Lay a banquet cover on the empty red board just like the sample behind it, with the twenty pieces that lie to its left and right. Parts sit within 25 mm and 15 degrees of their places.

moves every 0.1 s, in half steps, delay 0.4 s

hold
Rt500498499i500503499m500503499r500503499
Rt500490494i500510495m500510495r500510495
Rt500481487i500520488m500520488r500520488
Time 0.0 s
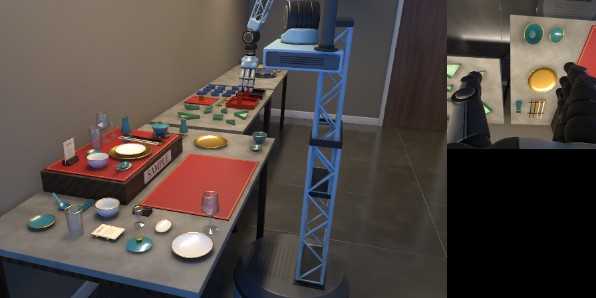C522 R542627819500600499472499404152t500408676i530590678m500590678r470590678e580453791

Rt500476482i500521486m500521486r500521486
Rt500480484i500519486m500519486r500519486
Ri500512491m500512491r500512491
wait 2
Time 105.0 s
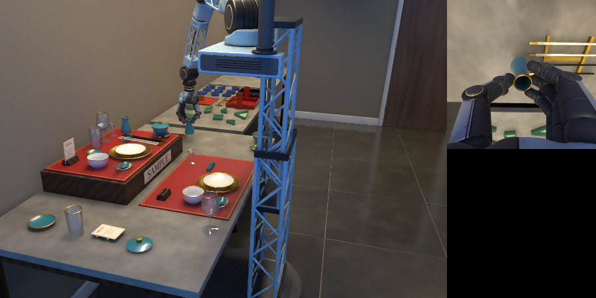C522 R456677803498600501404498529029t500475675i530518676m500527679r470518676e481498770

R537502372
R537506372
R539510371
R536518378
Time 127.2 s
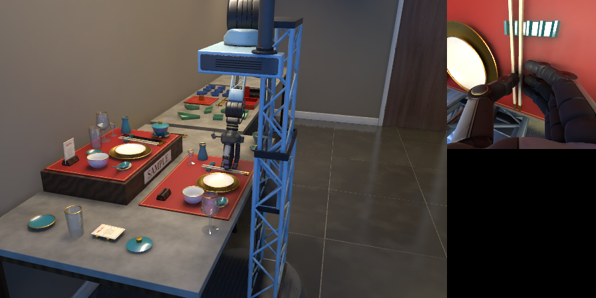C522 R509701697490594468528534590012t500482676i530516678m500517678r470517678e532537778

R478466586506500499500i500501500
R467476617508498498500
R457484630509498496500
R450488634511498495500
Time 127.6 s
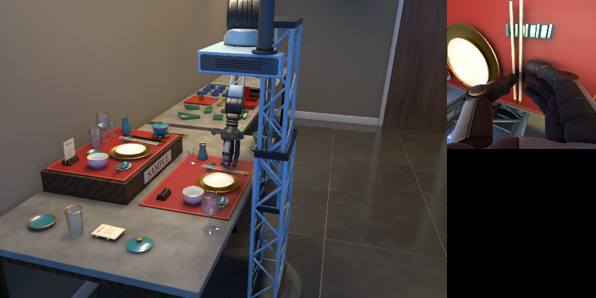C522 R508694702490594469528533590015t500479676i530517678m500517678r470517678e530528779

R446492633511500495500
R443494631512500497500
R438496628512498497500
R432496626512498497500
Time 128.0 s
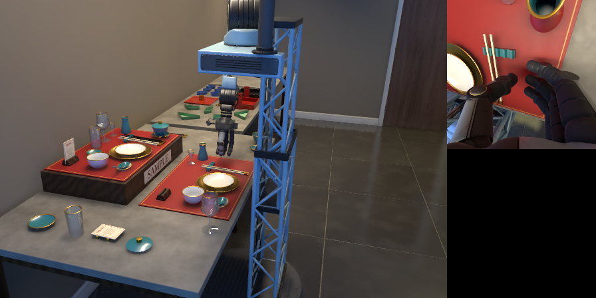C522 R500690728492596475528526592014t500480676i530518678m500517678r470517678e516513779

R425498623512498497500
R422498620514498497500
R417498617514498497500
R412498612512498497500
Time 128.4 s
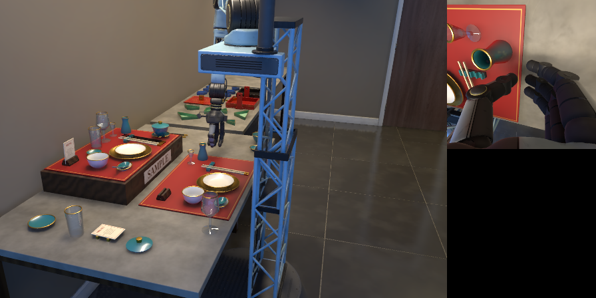C522 R487690754495598482528519594014t500480676i530518678m500517678r470517678e499506776

R407500609512498497500
R404500604514500497500
R399498601514500497500
R395498595514498497500
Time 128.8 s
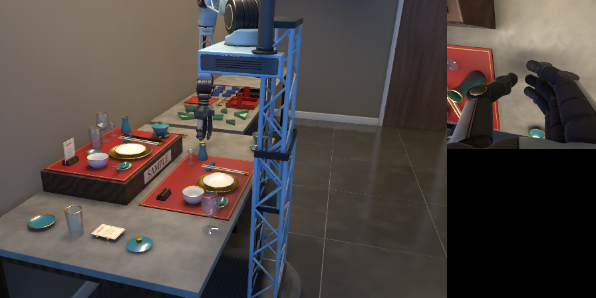C522 R470689779497599490527511596014t500480676i530518678m500517678r470517678e480506771

R393498592512498497500
R393498586512498497500
R399500576512498497500
R419500557510498498500
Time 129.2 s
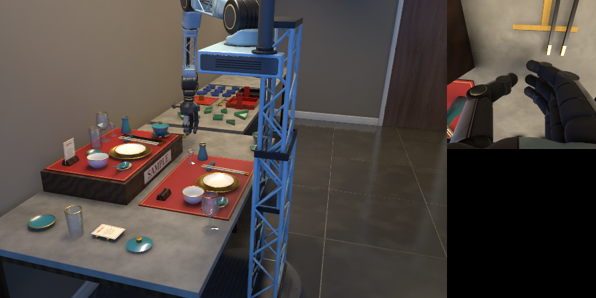C522 R449689800499600498526502596014t500480676i530518678m500517678r470517678e461511763

R445500538508500498500
R476500518
hold
hold
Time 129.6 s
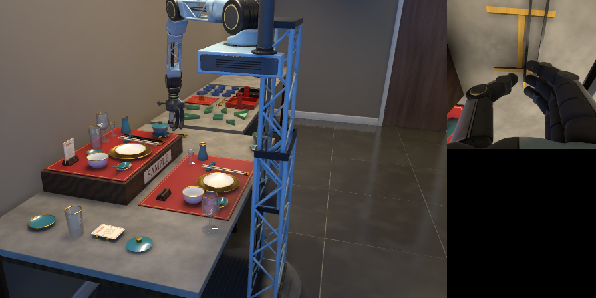C522 R428689816501600504525496597014t500480676i530518678m500517678r470517678e448522755

hold
R492520502
R482540502
R482554500
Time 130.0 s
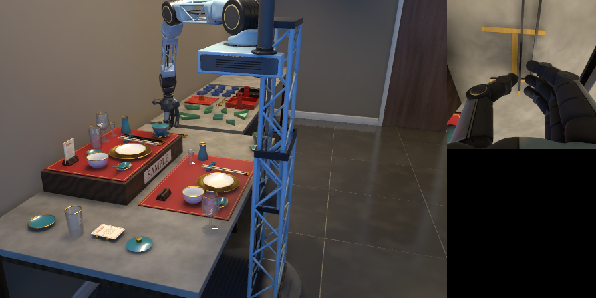C522 R425689819502600506525494597014t500480676i530518678m500517678r470517678e445524754

R486548501
R494538499
R498524499
R500512500
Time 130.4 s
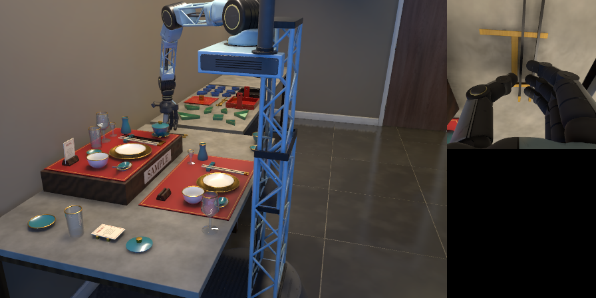C522 R422696819502600506525494597014t500480676i530518678m500517678r470517678e445532753

hold
R500500500
hold
Rt500502500i500497500m500498500r500498500
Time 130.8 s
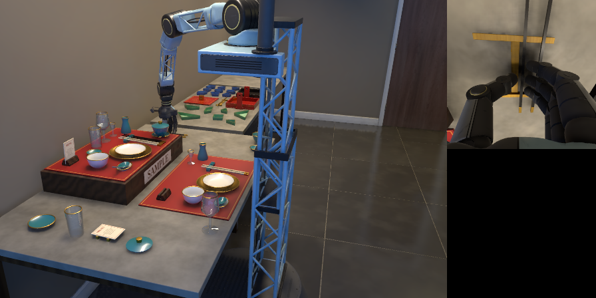C522 R422702819502600506525494597014t500480676i530518678m500517678r470517678e445538752

Rt500505500i500494500m500495500r500495500
R500500500m500495500
Rt500505500i500494500m500494500r500495500
Rt500505500i500494500m500494500r500495500
Rt500505500i500495500m500494500r500495500
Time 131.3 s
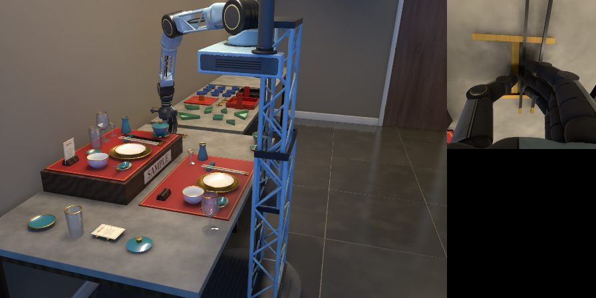C522 R422702819502600506525494597011t500482676i530515679m500516678r470516678e445538752

Rt500501499i500498499m500499499r500499499
Rt500504498i500498498m500498498r500499499
Rt500507496i500497498m500497498r500497498
Rt500508496i500496498
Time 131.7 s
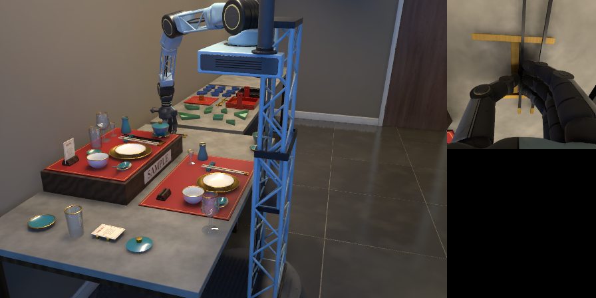C522 R421702819502600506525494597002t500486677i530510679m500510679r470511679e445538752

Rt500508497m500496499
Rm500496498r500496498
hold
R500496500
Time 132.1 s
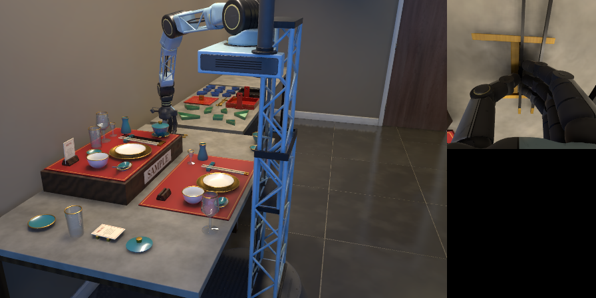C522 R421702819502600506525494597001t500486676i530510678m500510678r470511678e445538752

R501480498
R509460494
R534442479496500501500
R566434459494500501500
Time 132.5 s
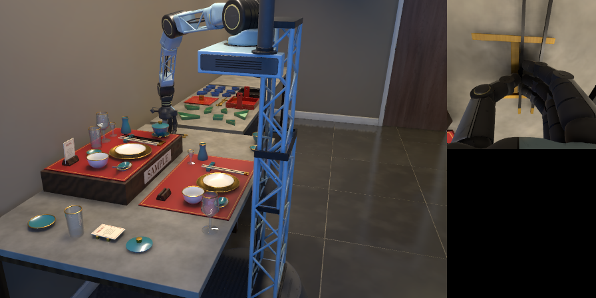C522 R422702819502600506525494597000t500486676i530510678m500510678r470511678e445538752

R595440442492502502500
R608452427488502503500
R614466417486502503500
R611472413486502503500
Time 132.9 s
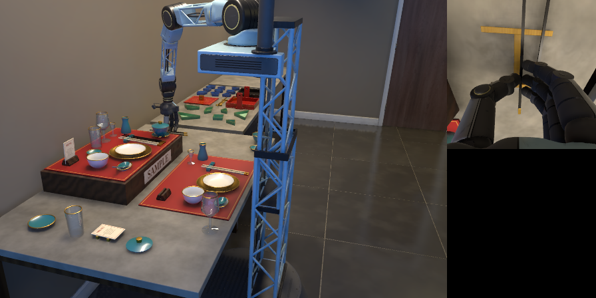C522 R428692815501600505525495597000t500487676i530510678m500510678r470511678e447523755

R609478408488502501500
R606480402488500501500
R601484397486500503500
R598486396486502503500
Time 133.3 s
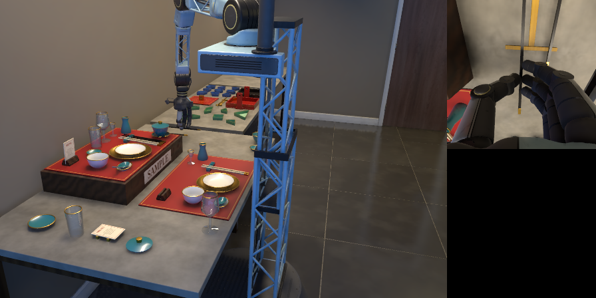C522 R450683798498600498527503596000t500487676i530510678m500510678r470511678e463504763

R593488393486502503500
R588488386486502503500
R581488384486502503500
R578490382486502503500
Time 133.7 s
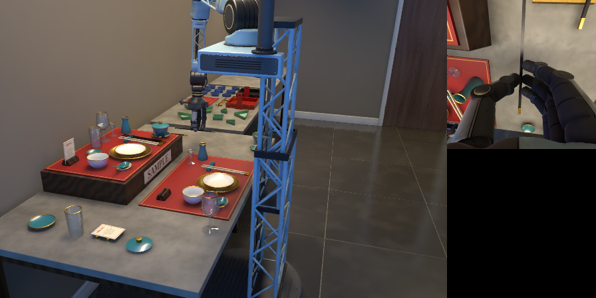C522 R469680780497600491527509596000t500487676i530510678m500510678r470511678e477497768

R573494377486502503500
R568498374488502503500
R562504372488500503500
R557512371488500503500
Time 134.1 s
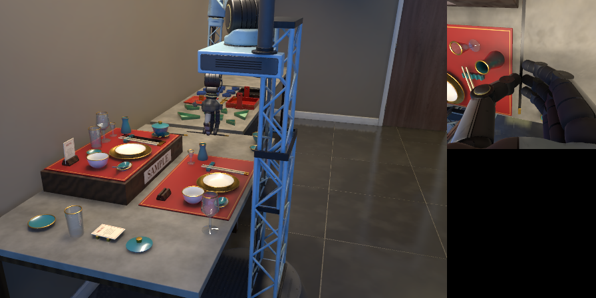C522 R489677754494598482528519594000t500487676i530510678m500510678r470511678e502493774

R551528370488502503500
R546544376488502503500
R537564396490500502500
R524580422492500502500
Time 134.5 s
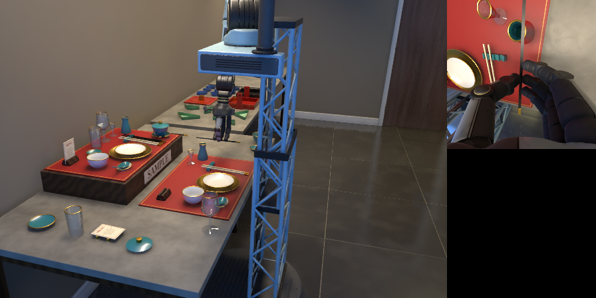C522 R502677727492596475528527592000t500487676i530510678m500510678r470511678e520500777

R511576454
R505562478
R501542496
R500528500
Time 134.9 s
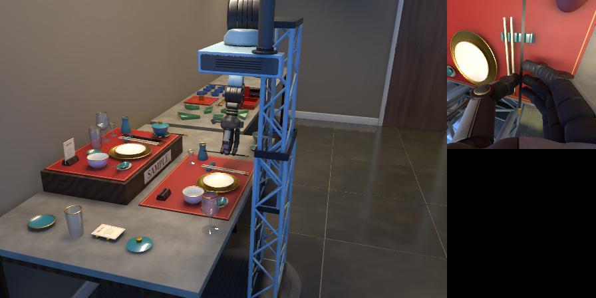C522 R509687707490594469528533590000t500487676i530510678m500510678r470511678e531515779

R500512500
hold
hold
R500500502t500506498i500497499m500497499r500497499
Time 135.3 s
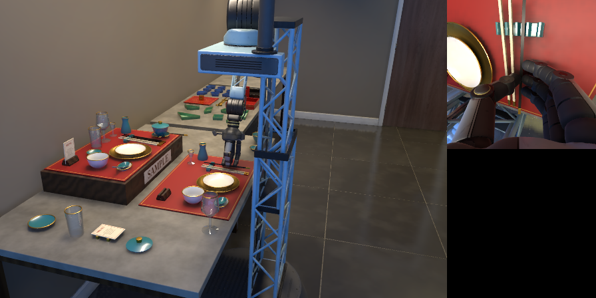C522 R510699703489594468528534590000t500487676i530510678m500510678r470511678e534532778

R500502502t500502500i500499500m500499500r500499500
Rt500499500i500501500m500501500r500501500
hold
Ri500501500m500501500r500501500
Rt500499500i500502500m500501500r500501500
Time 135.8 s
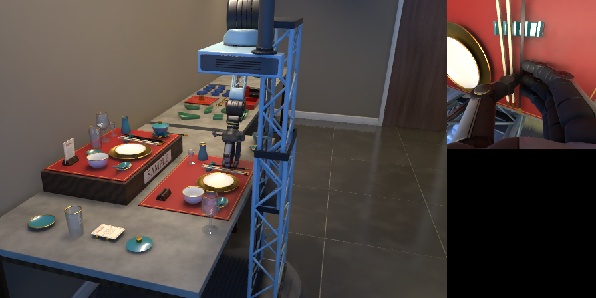C522 R511700703490594468528534590001t500486676i530510678m500510678r470511678e534533778

Rt500497500i500503500m500503500r500503500
Rt500495500i500507500m500506500r500505500
R500496502
R501490504i500504500
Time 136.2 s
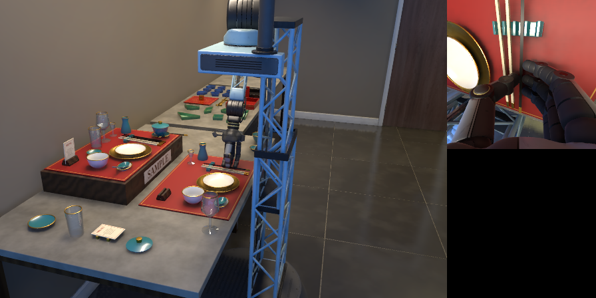C522 R511701703490594468528534590003t500485676i530511678m500512678r470512678e534534778

R501476506
R499466513
R491464539504500499500
R481468573508500498500
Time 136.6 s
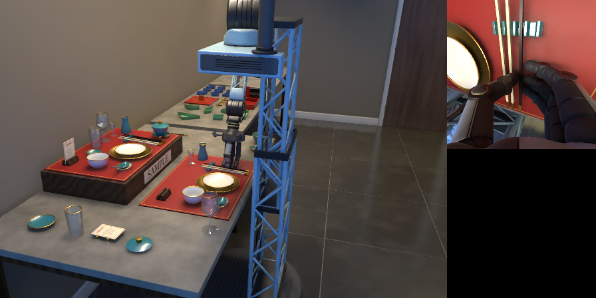C522 R511700703490594468528534590012t500481676i530517678m500517678r470517678e534532778

R469474602509500496500
R463482618509498496500
R458488625511498495500
R456492624512498497500
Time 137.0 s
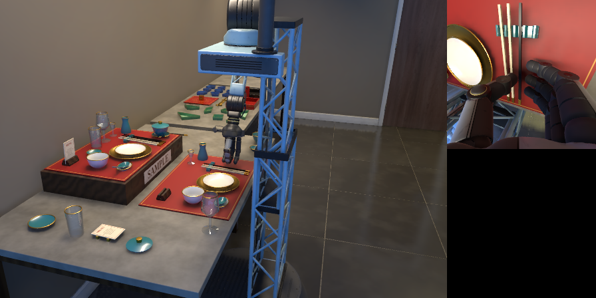C522 R510694709490595470528532590014t500480676i530517678m500517678r470517678e531522779

R450494623512498497500
R445496620514498497500
R440496617514500497500
R438498616514500497500
